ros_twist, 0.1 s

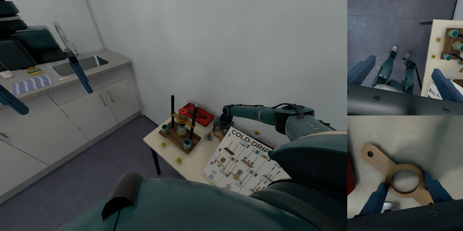R 467 -480 14, 0 1 -100, -73 -68 -1, 71. L 389 152 514, 0 0 -100, 33 -94 0, 110. Base. Head -18 45. Camera 107 -26 666, 67 -22 -71, -32 -95 0

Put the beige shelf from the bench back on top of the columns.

right_twist: {linear: {x: 0.008, y: -0.005, z: 0.110}, angular: {x: 0.00, y: 0.00, z: 0.00}}
right_gripper: {position: 0.061}
left_twist: {linear: {x: 0.000, y: 0.000, z: 0.000}, angular: {x: 0.00, y: 0.00, z: 0.00}}
left_gripper: {position: 0.110}
cmd_vel: {linear: {x: 0.000, y: 0.000}, angular: {z: 0.00}}
head: {pan: 0.00, tilt: 0.00}
